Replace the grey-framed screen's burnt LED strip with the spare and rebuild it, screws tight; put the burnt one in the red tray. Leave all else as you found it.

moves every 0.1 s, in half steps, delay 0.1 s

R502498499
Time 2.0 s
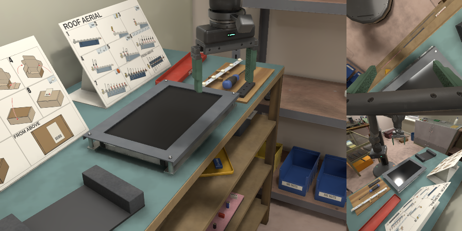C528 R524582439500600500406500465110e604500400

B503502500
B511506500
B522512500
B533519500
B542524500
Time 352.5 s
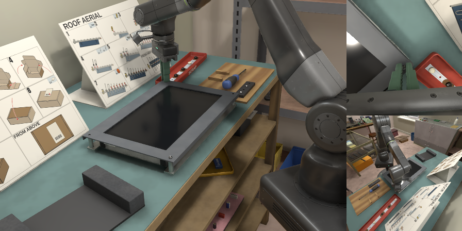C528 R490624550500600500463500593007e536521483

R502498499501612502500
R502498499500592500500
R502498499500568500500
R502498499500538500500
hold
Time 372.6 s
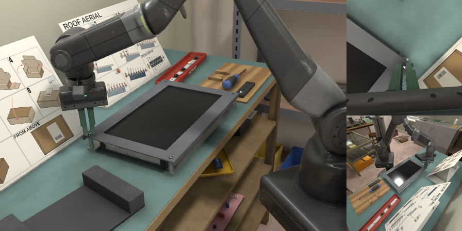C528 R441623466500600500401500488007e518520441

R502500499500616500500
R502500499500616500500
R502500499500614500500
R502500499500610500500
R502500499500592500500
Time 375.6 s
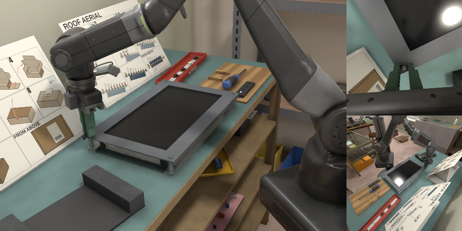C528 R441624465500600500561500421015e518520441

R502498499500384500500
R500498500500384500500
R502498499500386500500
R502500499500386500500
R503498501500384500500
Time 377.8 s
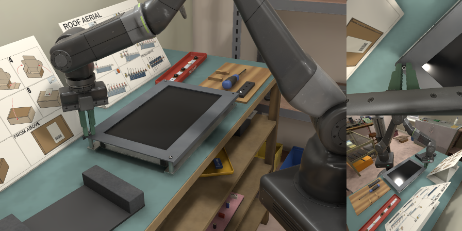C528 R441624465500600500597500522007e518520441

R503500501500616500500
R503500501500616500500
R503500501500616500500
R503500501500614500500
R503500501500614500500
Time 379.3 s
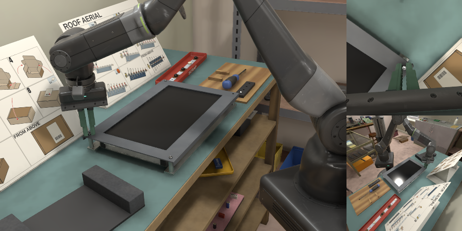C528 R441624465500600500401500488007e518520441

R503500501500616500500
R503500501500616500500
R503500501500616500500
R503500501500610500500
R503500501500590500500
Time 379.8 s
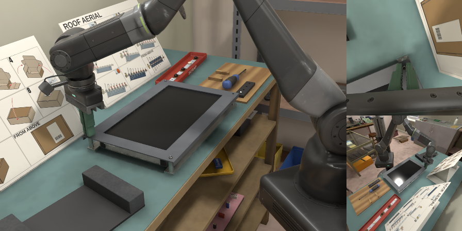C528 R441624465500600500443500582007e518520441

R503500501500566500510
R503500501500536500508
hold
hold
hold
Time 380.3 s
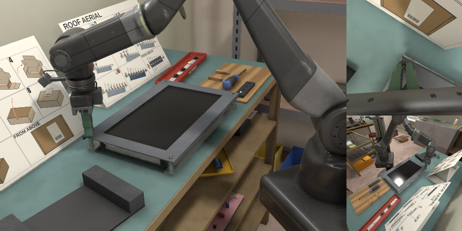C528 R441624465500600500492500600015e518520441

hold
R502496499501492502500
R502496499501452502500
R502498499500408500500
R502500499500390500500
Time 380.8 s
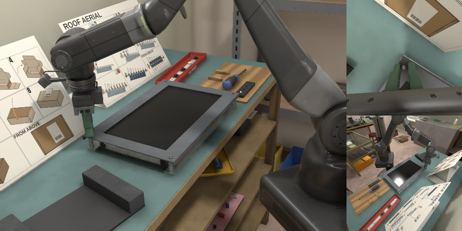C528 R441624466500600500484500599015e518520441

R502498499500386500500
R502498499500384500500
R500498500500384500500
R503498501500384500500
R503498501500386500500
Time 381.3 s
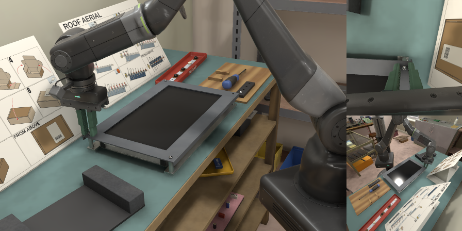C528 R441624465500600500404500526015e518520441

R502498499500386500500
R502500499500384500500
R502500499500384500500
R503498501500386500500
R503498501500386500500
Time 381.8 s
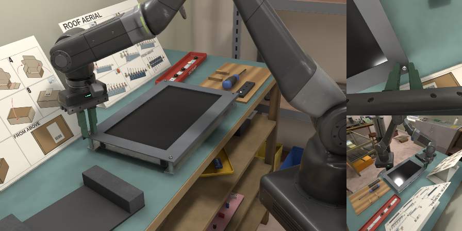C528 R441624465500600500432500427015e518520441

R502498499500384500500
R502498499501384502500
R502498499501384502500
R503498501500386500500
R500498500500386500500
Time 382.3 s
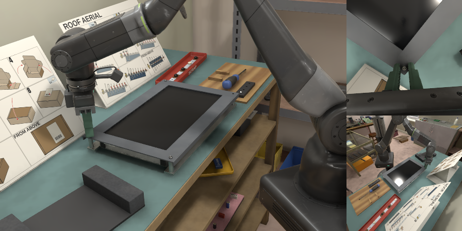C528 R441624465500600500522500402015e518520441

R502498499500384500500
R502498499500384500500
R503500501501384502500
R503500501501386502500
R502498499500386500500
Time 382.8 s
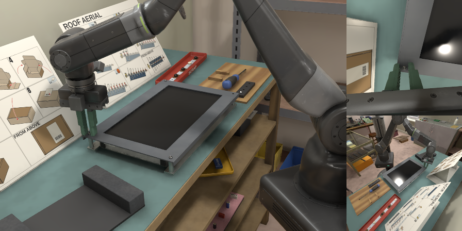C528 R441624465500600500599500484015e518520441

R502498499500384500500
R502498499501384502500
R503498501501390502500
R502498499500410500500
R502498499500434500485
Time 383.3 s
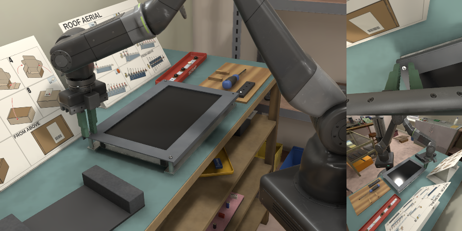C528 R441624465500600500561500579015e518520441

R502498499500464500500
hold
hold
hold
hold
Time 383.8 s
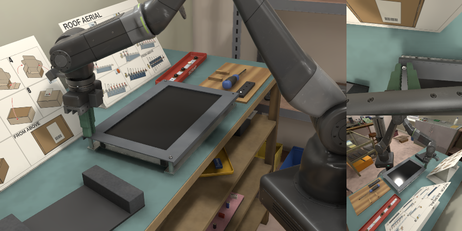C528 R441624465500600500534500594009e518520441

hold
hold
R503498501500548500500
R503500501500596500500
R503500501500612500500
R503500501500614500500
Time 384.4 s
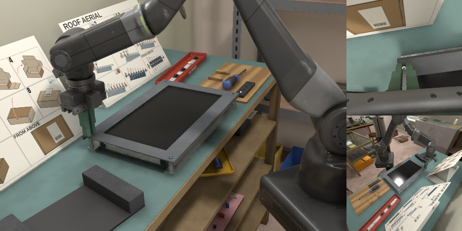C528 R441624465500600500565500576007e518520441

R503498501500616500500
R503498501500616500500
R503498501500614500500
R503498501500614500500
R503498501500616500500
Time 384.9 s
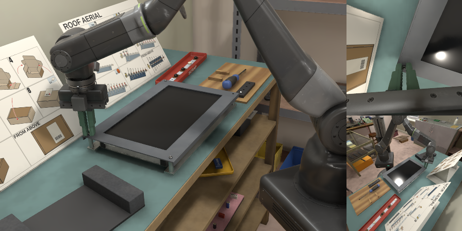C528 R441624465500600500598500479007e518520441

R503498501500616500500
R503498501499616498500
R503498501499614498500
R503498501500614500500
R503498501500616500500
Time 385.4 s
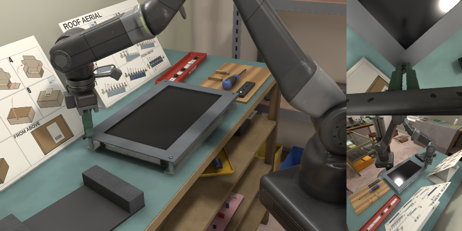C528 R441624465500600500528500404007e518520441

R503498501500616500500
R503498501500614500500
R503498501500614500500
R503498501500616500500
R503498501498616501500
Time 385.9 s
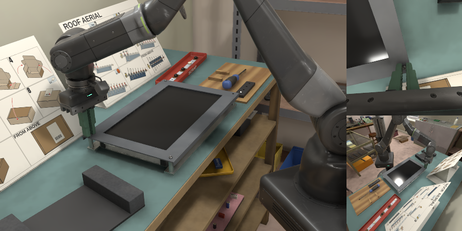C528 R441624465500600500428500430007e518520441

R503498501498616501500
R503498501500616500500
R502498499500614500500
R502498499500614500500
R502498499500616500500
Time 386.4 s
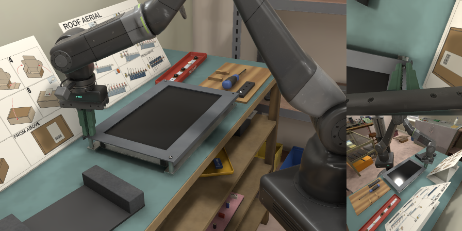C528 R441624465500600500405500531007e518520441

R503498501500616500500
R503498501498612501500
R503498501498590501500
R503498501500566500510
R503498501500536500508
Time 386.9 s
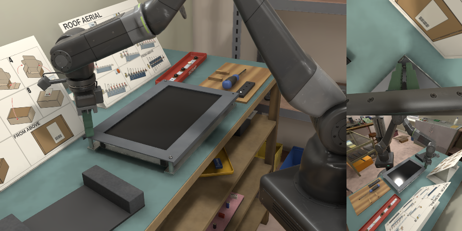C528 R441624465500600500476500597007e518520441

hold
hold
R502500499
hold
R502498499500492500500
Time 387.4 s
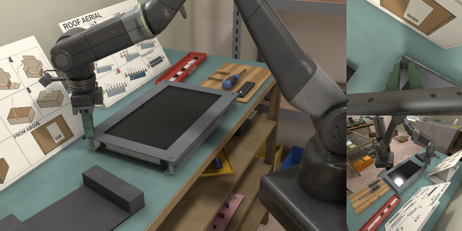C528 R441624466500600500491500600015e518520441

R502498499500452500500
R502498499500408500500
R502498499500388500500
R503498501500386500500
R503500501501386502500
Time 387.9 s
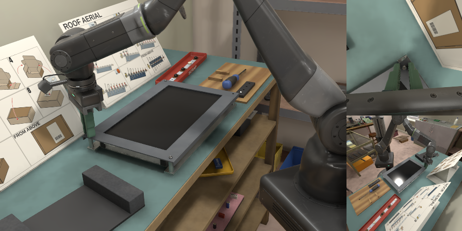C528 R441624465500600500439500579015e518520441

R502500499501384502500
R502498499500384500500
R500498500500386500500
R501498502500386500500
R503498501500384500500
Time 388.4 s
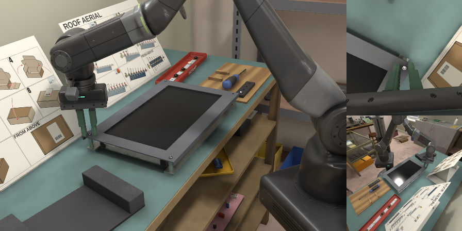C528 R441624465500600500401500484015e518520441

R502498499500384500500
R502498499500386500500
R502498499501386502500
R503498501501384502500
R503498501500384500500
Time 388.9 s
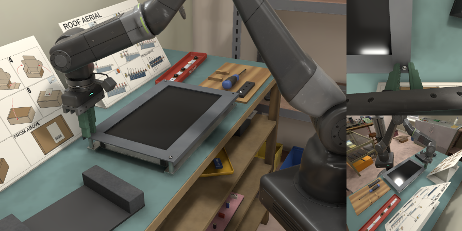C528 R441624465500600500468500405015e518520441

R502498499502384499500
R502500499500386500500
R502498499500386500500
R503498501501384502500
R502498499501384502500
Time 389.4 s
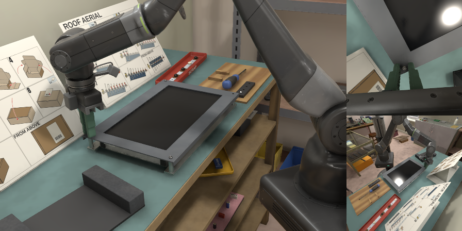C528 R441624466500600500569500427015e518520441

R502498499500384500500
R502498499500384500500
R503500501500386500500
R503498501501386502500
R502498499501384502500
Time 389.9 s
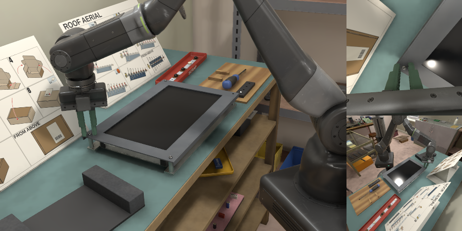C528 R441624465500600500599500517015e518520441

R502498499500388500500
R502500499500410500500
R503498501500436500485
R503498501500464500500
hold
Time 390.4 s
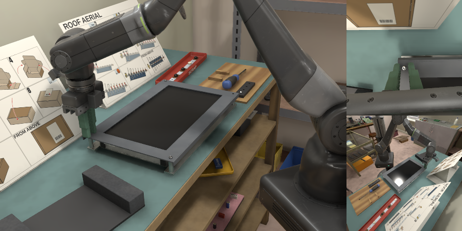C528 R441624465500600500539500592015e518520441

hold
R502498499
hold
hold
hold
R502498499500548500500
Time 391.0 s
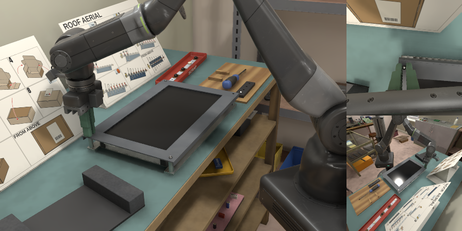C528 R441624465500600500534500594007e518520441

R502498499500596500500
R503498501500614500500
R503498501500614500500
R503498501500614500500
R503498501500616500500
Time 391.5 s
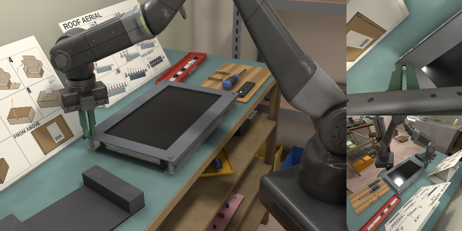C528 R441624465500600500590500543007e518520441

R503498501500616500500
R503498501500614500500
R503498501500614500500
R503498501499616498500
R503498501499616498500
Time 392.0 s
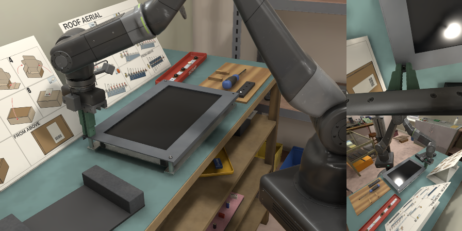C528 R441624465500600500573500432007e518520441

R503498501500616500500
R503498501500616500500
R503498501500614500500
R503498501500614500500
R503498501498616501500
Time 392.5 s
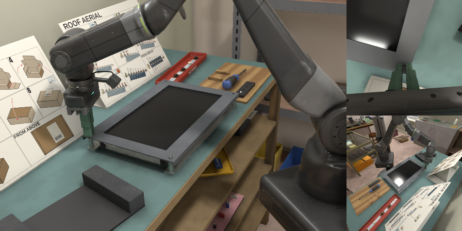C528 R441624465500600500474500403007e518520441

R504498500498616501500
R504498498500614500500
R502498499500614500500
R502498499500616500500
R502498499498616501500
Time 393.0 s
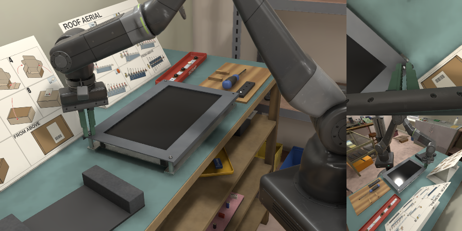C528 R441624466500600500403500477007e518520441

R502498499498616501500
R502498499500616500500
R502498499500616500500
R502498499500616500500
R502498499500612500500
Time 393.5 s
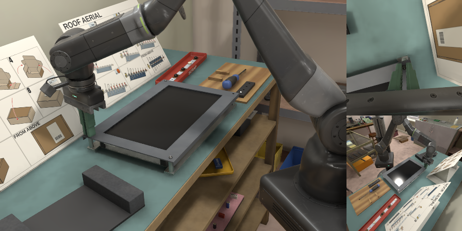C528 R441624466500600500434500575007e518520441

R502498499500592500500
R503498501501566502500
R503498501501536502500
R503498501500514500500
hold
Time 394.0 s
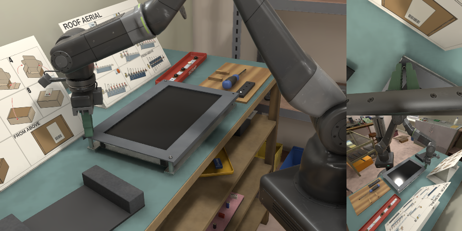C528 R441624465500600500490500600007e518520441

hold
R502498499500502500510
R502498499500502500508
hold
R503498501500500500500
hold
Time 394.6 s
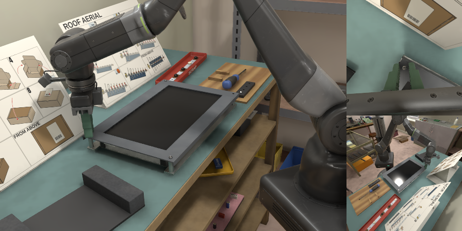C528 R441624465500600500491500600016e518520441

hold
R502498499
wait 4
R504480500500498500500
R512462505500492500500
R539460522500474500500
R567470541500454500500
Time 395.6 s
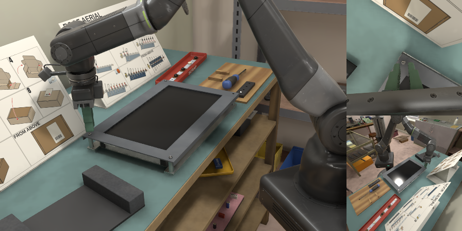C528 R442619467500600500486500599015e520518441

R588482555500442500500
R597494562500438500500
R599500562500436500500
R601498562500436500500
R601498562502436499500
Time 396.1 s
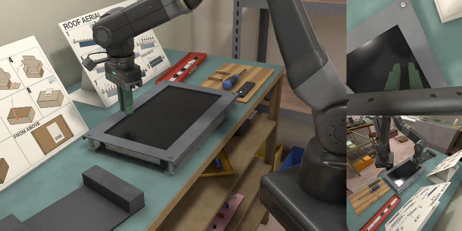C528 R467616482500600500436500577015e535508447

R601498562502436499500
R598498561500436500500
R599498562500436500500
R599500562502436499500
R601498562502436499500
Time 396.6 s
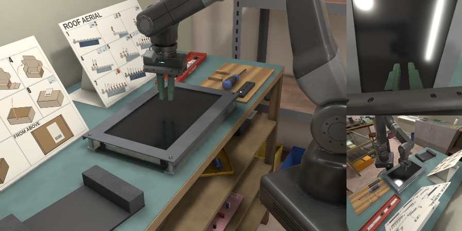C528 R494616499499600499404500527015e550502452

R601498562502436499500
R601500562502436499500
R599498562502436499500
R599498562501436497500
R599500562501436497500
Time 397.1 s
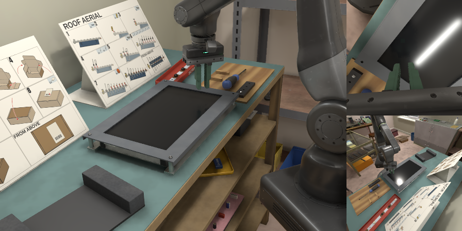C528 R521616516499600500405499468015e561500456

R599500562502436499500
R598504561502436499500
R592512557502438499500
R570528546502446499500
R548542531501458497500
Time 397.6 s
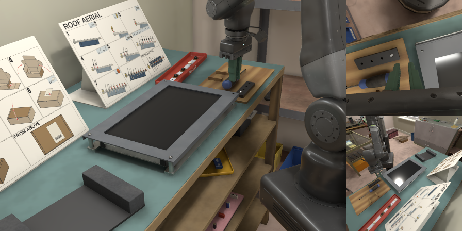C528 R546618532499600500439499421015e569500464

R525538516501478497500
R507524505500492500500
R500510500
hold
hold
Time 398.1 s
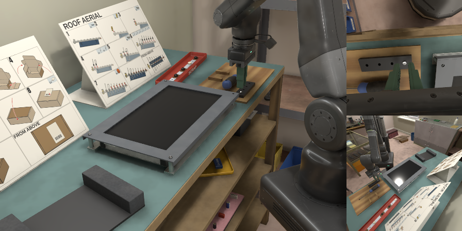C528 R551626535500600500452499413015e568503471

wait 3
R499498498
hold
R501500497
R501500497
hold
R499500498
R502512499
R502526499
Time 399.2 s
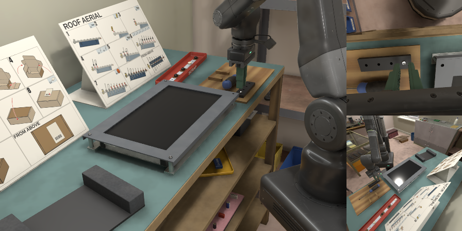C528 R550626535500600500451500413015e567503471

R502526499
R501516497
R501506497
hold
R502500499502500499497
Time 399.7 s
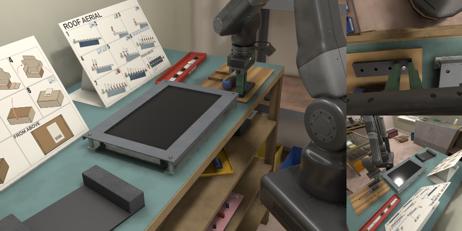C528 R551631535500600500451500413015e566504474

hold
hold
hold
R500498500500500500497
R500498500500500500497
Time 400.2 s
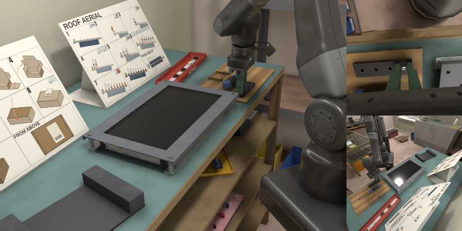C528 R551631535500600500451500413010e566504474

hold
R501498497500500500497
hold
hold
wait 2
R502484499
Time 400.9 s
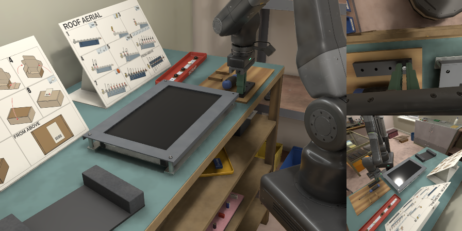C528 R551631535500600500451500413007e566504474

R501468497500496500500
R499462494500476500500
R496464493500450500500
R494466489500424500500
R492466486500406500500
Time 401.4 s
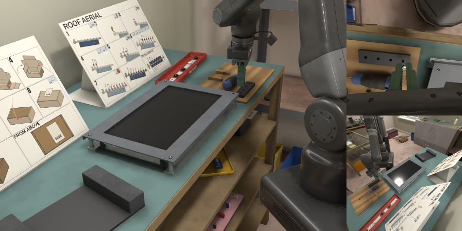C528 R550623534500600500476500403007e568502469

R491466482500398500500
R492468481500394500500
R491476480500394500500
R489484474500396500500
R484492470500396500500
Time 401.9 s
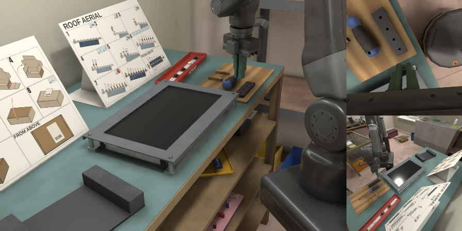C528 R548615529500600500566500425007e571499461

R483498468500394500500
R484502470500394500500
R485506472500398500500
R487510475500410500500
R492512481500426500500
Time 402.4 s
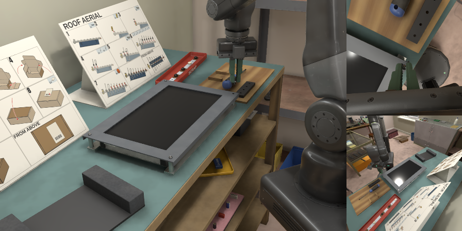C528 R543615522500600500600500504007e571498456

R496510488498450501500
R497506495500470500500
hold
R501500497
hold
